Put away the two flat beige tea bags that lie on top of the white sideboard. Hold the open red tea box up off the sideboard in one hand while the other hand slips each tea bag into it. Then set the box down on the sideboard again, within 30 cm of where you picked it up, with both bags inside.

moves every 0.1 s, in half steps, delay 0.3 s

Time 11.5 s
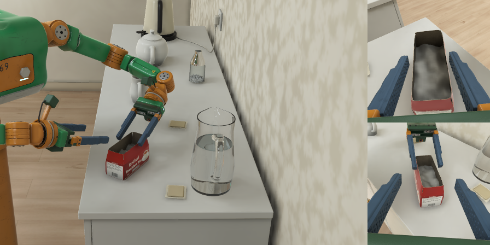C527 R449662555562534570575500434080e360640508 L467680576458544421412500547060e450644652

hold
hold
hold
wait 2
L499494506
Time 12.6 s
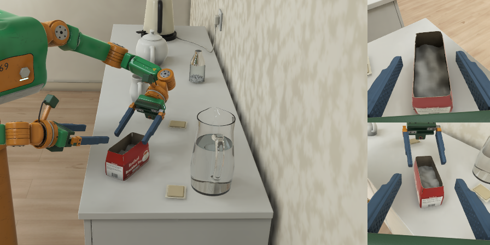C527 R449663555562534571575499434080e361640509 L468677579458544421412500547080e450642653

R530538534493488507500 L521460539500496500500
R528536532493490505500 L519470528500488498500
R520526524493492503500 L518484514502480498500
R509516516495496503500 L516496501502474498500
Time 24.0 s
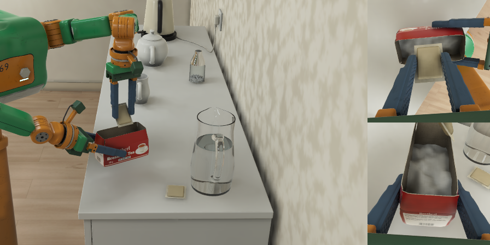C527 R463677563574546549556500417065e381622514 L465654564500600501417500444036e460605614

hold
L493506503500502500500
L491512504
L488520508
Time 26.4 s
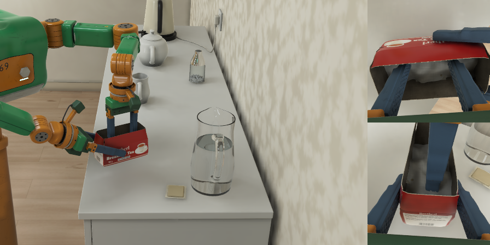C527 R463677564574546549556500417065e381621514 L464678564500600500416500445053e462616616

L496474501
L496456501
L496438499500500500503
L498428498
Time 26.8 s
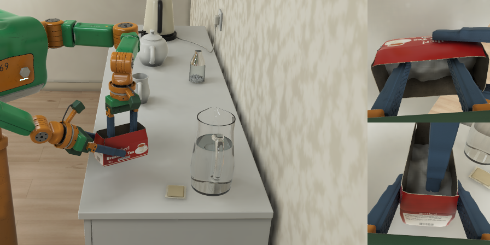C527 R463677564574546549556500417065e381621514 L464675564500600500416500445053e462615616

L501430496498496498513
R490496508 L510454492493490495500
R483496515 L519480487489484492510
R473498525 L530504483486478487500
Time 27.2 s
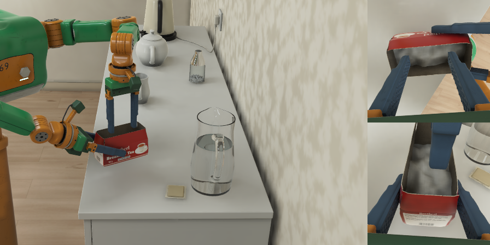C527 R463677564574546549556500417065e381621514 L465660564501600499417500444069e461609615

R463498534 L535522478483474484500
R453498542e508482510 L537530479483472482500e503508507
R448498547e502496502 L539532479483472481500
R451498542502500498500e505502505 L539532477484472479500
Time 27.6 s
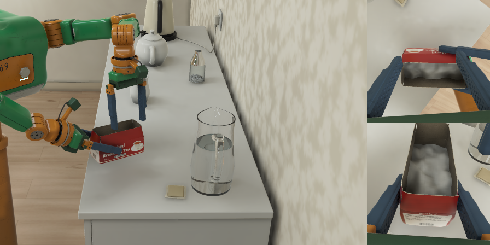C527 R458677568574546549555500417065e384614517 L471660560510599489427500432079e462609617

R459498535e502506500 L537532477484472479500
R468500527e500508498 L539532479486472477500
R481500517500498500500e497508495 L538530481486472477500
R488498508e496508497 L539530479488472475500
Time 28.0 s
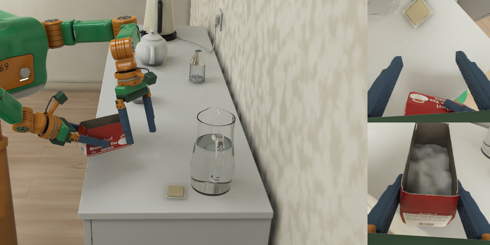C527 R448677577575545549555500416065e386613518 L480667555527594482443501418079e462612617

L538530481490472476500
L538530483490472476500
L538530483491472474500
L538530483493472474500
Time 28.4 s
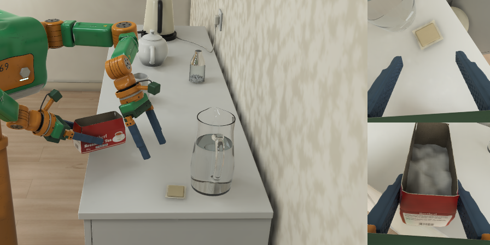C527 R445677579574545549555500417065e385614518 L489674550546587482462501408079e461616612

L536528484495474475500
L533526486497476475500
L529522489496478479500
L518516493497484485500
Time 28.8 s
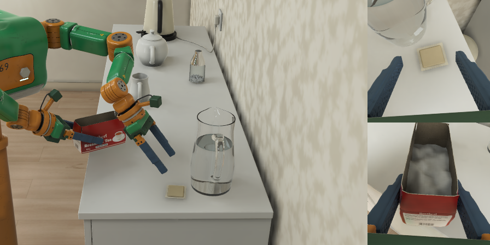C527 R445677579574545549555500417065e385614518 L498681546564576489482501402079e458622603

L509510498498490489500
hold
L500498502500500498500
L498498502
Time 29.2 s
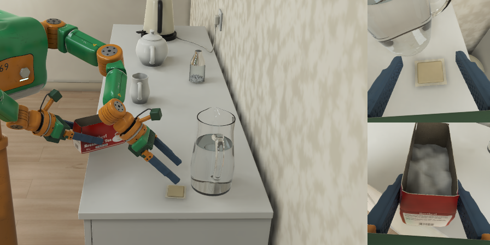C527 R445677579574545549555500417065e385614518 L503685544574568496495500400079e453628595

hold
hold
hold
R500500500
hold
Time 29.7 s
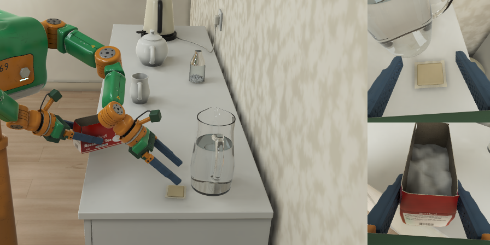C527 R445677579574545549555500417065e385614518 L503685544574567496495500400079e452628594

hold
hold
L495508503
L493522505500502500495
L493536507
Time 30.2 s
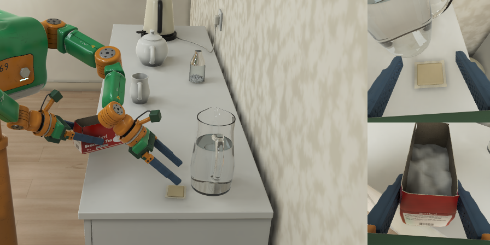C527 R446677579574545549555500417065e385614518 L503685544574567496495500400079e452628594

L495546507500502498500
L495544505
L495534503
L496524501
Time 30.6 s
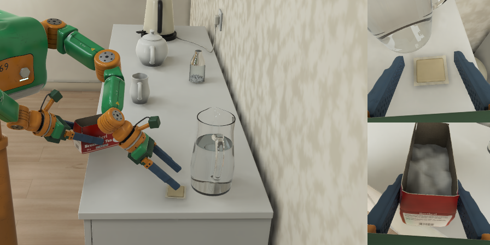C527 R446677579574545549555500417065e385614518 L503693545574567495494500400074e451632594

L496514501
L495506503
R498498502
hold
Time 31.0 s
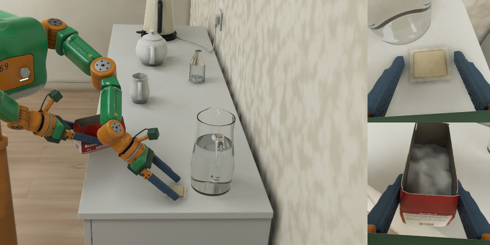C527 R446677579574545549555500417065e385614518 L503699545574567495493500400074e449636593

L498498502498500500463
hold
hold
hold
hold
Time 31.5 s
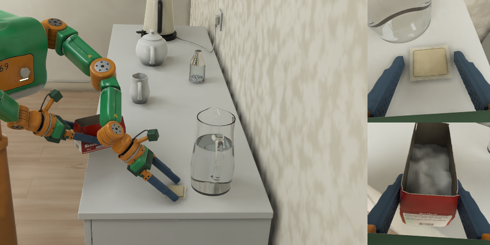C527 R446677579574545549555500417065e385614518 L502699545574567495493500400058e449636593

hold
hold
hold
L498490502500500500495
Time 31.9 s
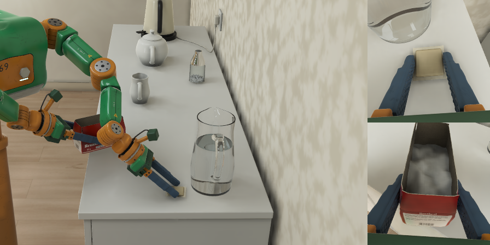C527 R446677579574545549555500417065e385614518 L502699545574567495493499400041e449636593

L498478502
R506498503500498500500 L498458502
R513498505500494500500e495514495 L496440501
R529498510500490498500e497524495 L497426504500502502500
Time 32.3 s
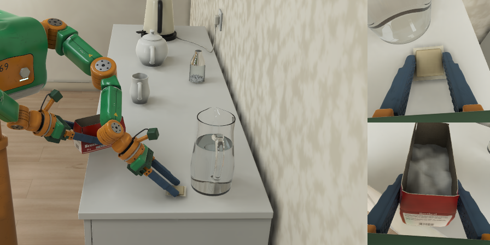C527 R446677579574545549555500417065e385614518 L503697545574567495493500400040e450635594

R542498512500486498500e500532498 L497418504501502504500
R554498516500480500500e502548502 L497414506502506509500
R562498516500478500500 L494414509502510513500
R559500511500480498500 L489418516502516519500
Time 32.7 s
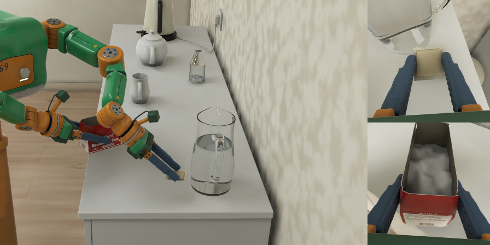C527 R452677581570545555562500421065e385618518 L502682545573568494492499400039e455625598

R548500507500486498500 L485422524505520525500
R532500504500490498500 L480430531506522530500
R517498505500494498500 L473438534506522530500
R506498503 L467448536509522528500
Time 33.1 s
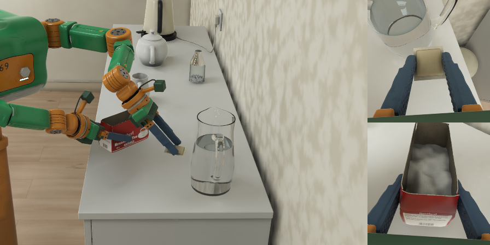C527 R465677583561545565573501432065e387632521 L501664548562578488481500402039e460614607

L462458539509524528500
L457468545511524529500
L451476552513522527500e501484529
L446486557515522527500e498484530
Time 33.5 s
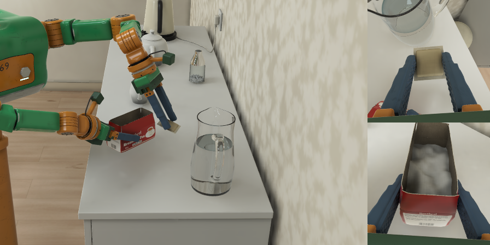C527 R468677584559545567575500434065e388635524 L495652556542589484464500407039e461607616

L441494562515524527500
L438502566515524527500
L436510567517522526500
L439516564518520524500
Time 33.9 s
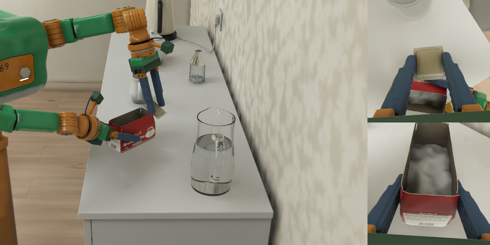C527 R468677584559545567575500434065e388635524 L484649569521597488448500414039e461605625

L445518555515516519500
L458516539511512514500
L473510523508506510500
L486504511
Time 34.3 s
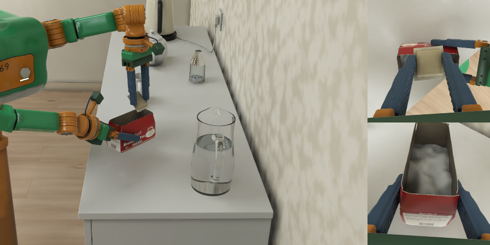C527 R468677584559545567575500434065e388635524 L472652582505600497436501423039e461607633

hold
L496500501
L496500501500502500500
hold
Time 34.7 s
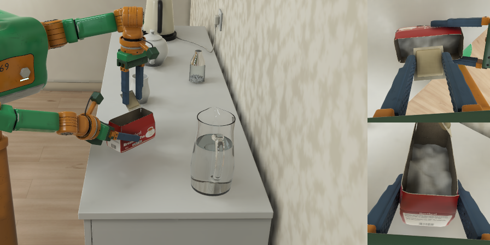C527 R468677584559545567575500434065e388635524 L469653586500600501434501425039e461608634

L496500499500500500500
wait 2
R496498499
L496500497
R496496499
hold
R496498499
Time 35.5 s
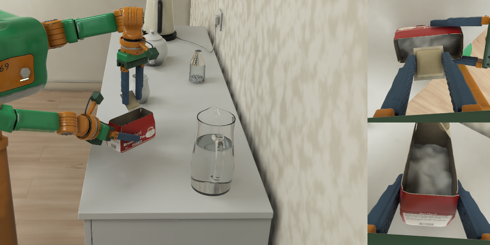C527 R468677584559545567575500434065e388635524 L469653586500600501434500425039e461608634

hold
L496502501
L495508503
L493516503
L493524505
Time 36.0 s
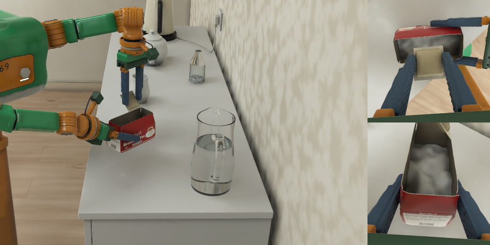C527 R468677584559545567575500434065e388635524 L469653585500600501434500425039e461608634

L493530503
L496534501
L498534500
L503534496
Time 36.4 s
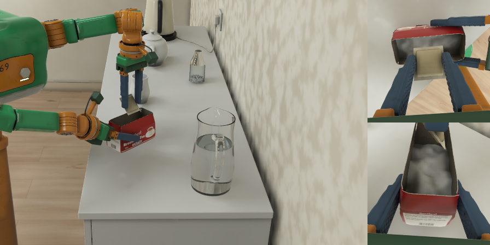C527 R468677584559545567575500434065e388635524 L469658586500600500434500425039e462610635

L503534494
L503534496498500498500
L500534498e500504502
L498536502e500504498
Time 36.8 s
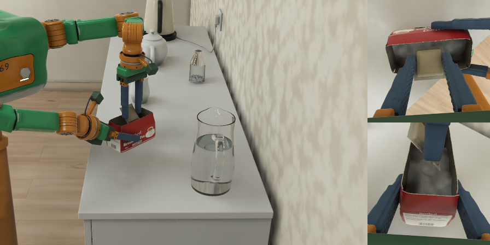C527 R468677584559545567575500434065e388635524 L469666585499600501433500425039e462614635

L496530501e502514502
L496522501e500510500
L496514501e501502496
Le501502496
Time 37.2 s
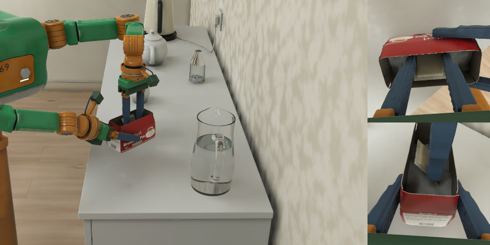C527 R468677584559545567575500434065e388635524 L470674585500600500433500425039e462616636

hold
hold
hold
L496500499500500500522
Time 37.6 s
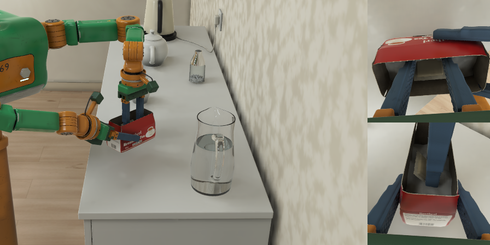C527 R468677584559545567575500434065e388635524 L470676585500600500433500425039e462616636

hold
hold
hold
L498494502
L498484502
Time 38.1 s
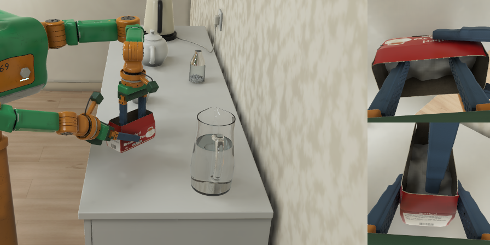C527 R468677584559545567575500434065e388635524 L470676585500600500434500425061e462616636

L496470499
L496456499
L496442499
L498430502
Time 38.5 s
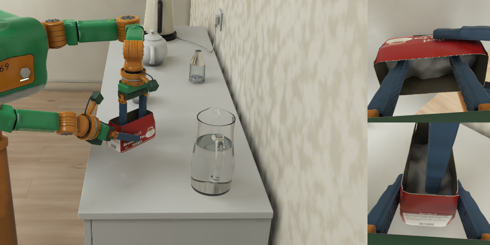C527 R468677584559545567575500434065e388635524 L470674585500600500433500425061e462615636

R496502501 L504432509498500498503
R496512501 L515444519497500495500
R496526501 L528460534493500493507
R496540499 L542476547490500488500
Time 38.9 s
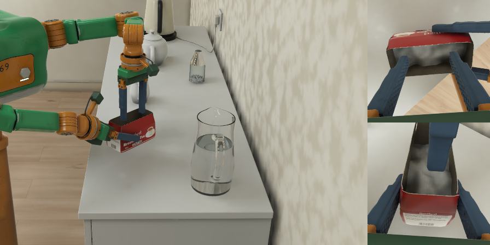C527 R468677584559545567575500434065e388635524 L470661586501600500434500425061e461610636

R496546501 L552490557489500486505
R496544501498500500500 L557496562489500486500
R496538499 L553500561491500484504
R496528499 L547500552491500484500
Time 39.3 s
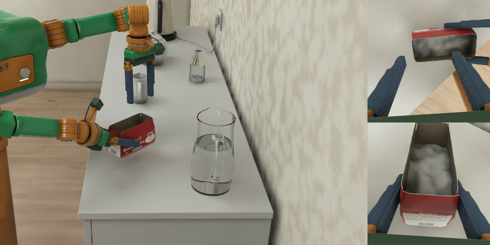C527 R468684584559545567575500434065e387642527 L478653594507599493433499425074e459611646

R494518499 L537500540494500489500
R496510499 L523500527497500493500
R496504499 L511500514499500494500
R496500499 L503500507
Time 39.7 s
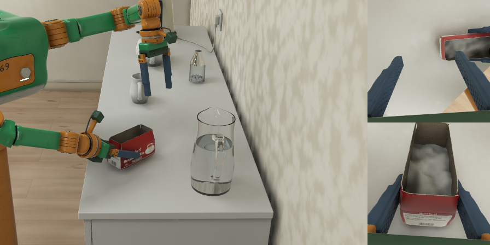C527 R468692584559546567575500434065e386647530 L490653605517597484433499426078e454614656

hold
hold
hold
R496500499
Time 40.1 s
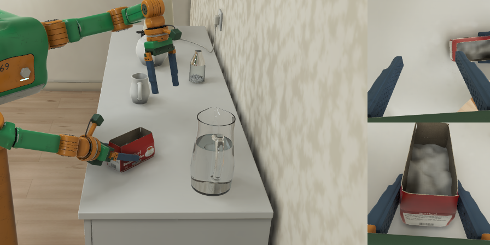C527 R468693584559546566575500434065e386648531 L493653608519597483433500426078e453615657

R496502499
R496498499
hold
hold
hold
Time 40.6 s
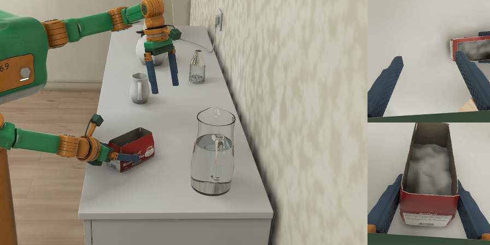C527 R468694584559545567575499434065e386648531 L492653608519597483433501426078e453614657

hold
hold
R498498502500500500515
hold
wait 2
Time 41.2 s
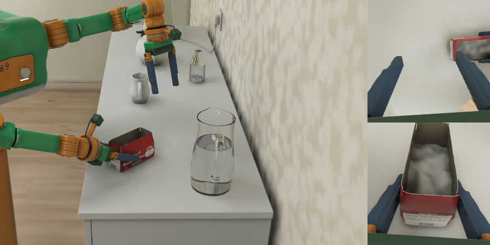C527 R468694584559546566575500434069e386648531 L493653608519597483433501426078e453614657

R494498499
R491492494
R486484487
R478474477
R469466470
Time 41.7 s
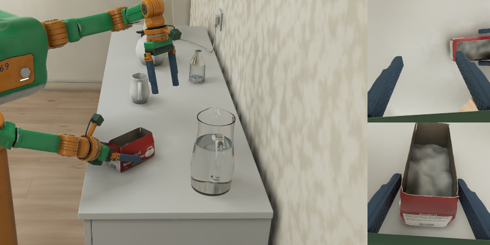C527 R468693584559546566575500434080e386647530 L493653608519597483433501426078e453614657

R466460465
R464456463
R464454465
R468452467
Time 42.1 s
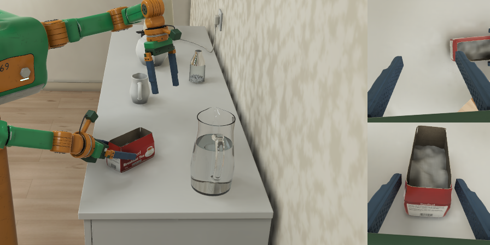C527 R463687578559546566575499433080e381641520 L493653608519597483433500426078e453615657

R471448470
R474450475
R481462482
R488476489
